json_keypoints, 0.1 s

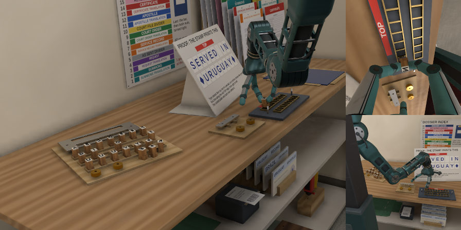R 376 -330 53, -23 9 -97, -76 61 23, 80, tips 0 -12 151, 17 10 151, -98 56 135. Base. Camera -237 947 519, 59 -74 -34, -80 -60 -8
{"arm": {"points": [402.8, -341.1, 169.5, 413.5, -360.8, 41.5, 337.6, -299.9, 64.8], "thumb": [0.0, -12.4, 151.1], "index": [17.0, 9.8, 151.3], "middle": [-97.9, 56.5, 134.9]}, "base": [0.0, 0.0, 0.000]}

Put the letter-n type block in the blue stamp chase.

{"arm": {"points": [402.6, -340.9, 165.5, 407.9, -356.4, 39.2, 343.3, -304.5, 58.8], "thumb": [0.0, -6.0, 148.4], "index": [8.7, 5.1, 148.0], "middle": [-99.2, 56.9, 133.6]}, "base": [0.1, 0.0, 0.000]}
